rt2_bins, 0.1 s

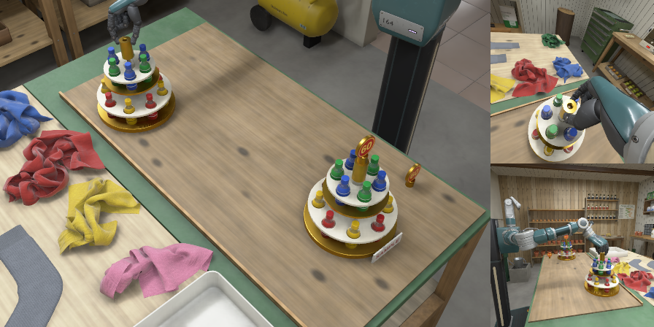R 626 -539 247, 29 20 -94, 57 -82 1, 14, tips 15 27 124, 15 67 125, 7 45 62, -10 43 56, -22 42 51. Base. Camera 1467 525 1193, -53 -41 -74, -61 79 0

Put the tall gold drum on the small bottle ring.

0 128 128 124 128 128 128 255 127 128 128 128 128 128 128 128 128 128 128 128 128 128 128 128 128 128
